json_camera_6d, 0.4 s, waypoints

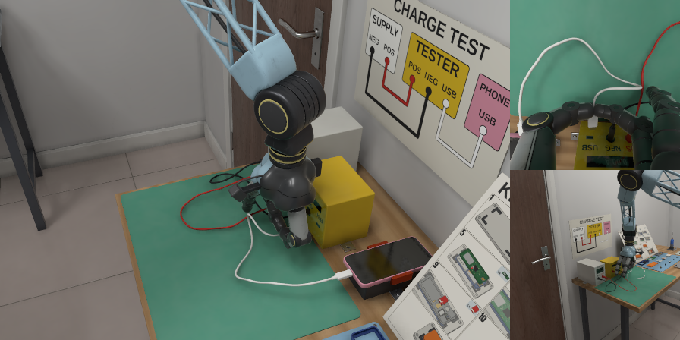R 51 115 917, 0 76 65, -41 -59 70, 0, tips 0 -13 159, 30 96 176, 0 7 161, -30 95 176. Camera 692, 0 -80 -60
{"arm": {"position": [0.051, 0.115, 0.917], "rotation": [-0.912, 0.264, -0.315, -0.411, -0.590, 0.695], "gripper": 0.000, "thumb": [0.000, -0.013, 0.159], "index": [0.030, 0.096, 0.176], "middle": [0.000, 0.007, 0.161], "ring": [-0.030, 0.095, 0.176]}}

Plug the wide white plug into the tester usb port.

{"arm": {"position": [0.061, 0.114, 0.920], "rotation": [-0.913, 0.261, -0.315, -0.409, -0.599, 0.688], "gripper": 0.000, "thumb": [0.000, -0.006, 0.155], "index": [0.030, 0.095, 0.176], "middle": [0.000, -0.005, 0.154], "ring": [-0.030, 0.095, 0.176]}}
